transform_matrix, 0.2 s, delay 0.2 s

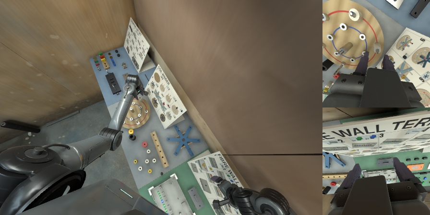R 222 -324 227, 0 0 -100, -50 -87 0, 94. L 504 386 150, 1 0 -100, 96 -26 1, 42. Base. Head 29 68. Camera 210 28 969, 33 18 -93, 48 -88 0
right matrix: 0.866 -0.501 0.002 0.222 -0.501 -0.866 -0.001 -0.324 0.002 0.000 -1.000 0.227; gripper: 0.094
left matrix: 0.262 0.965 0.012 0.504 0.965 -0.262 0.003 0.386 0.006 0.010 -1.000 0.150; gripper: 0.042
base: 0.000 0.000 0.000
head: 0.504 1.185

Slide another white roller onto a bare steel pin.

right matrix: 0.866 -0.500 0.002 0.221 -0.500 -0.866 -0.002 -0.325 0.003 0.001 -1.000 0.227
left matrix: 0.261 0.965 0.006 0.437 0.965 -0.261 0.001 0.331 0.002 0.005 -1.000 0.159
head: 0.502 1.185
